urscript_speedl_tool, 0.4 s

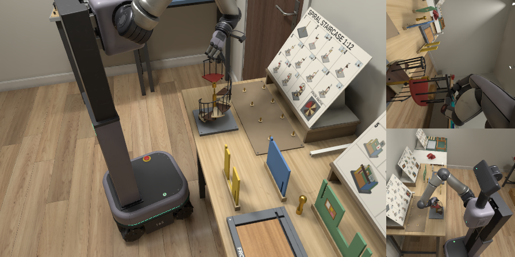R 28 612 1047, -54 82 -20, -10 -30 -95, 0, tips 15 31 90, 17 42 92, 5 37 56, -9 35 50. Base. Camera 856, -3 67 74, 100 5 0

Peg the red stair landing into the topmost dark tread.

speedl(in_tool([0.013, -0.008, 0.019, 0.00, 0.00, 0.00]), a=5)
rq_move(255)
set_thumb([0.000, 0.000, 0.000])
set_index([0.000, 0.000, 0.000])
set_middle([0.000, 0.000, 0.000])
set_ring([0.000, 0.000, 0.000])
set_base([0.000, 0.000, 0.000])
